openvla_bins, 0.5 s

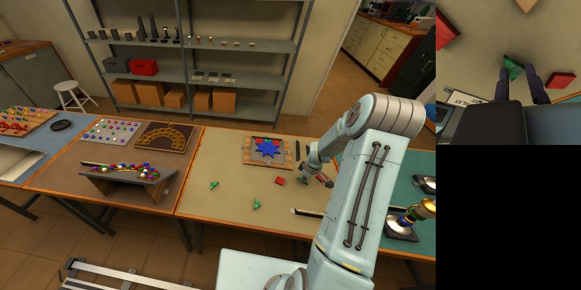R 402 165 797, 0 71 70, 72 -49 49, 26. Base. Camera 703, 0 -71 -71

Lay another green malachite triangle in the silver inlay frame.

89 80 134 142 98 91 0 128 128 128
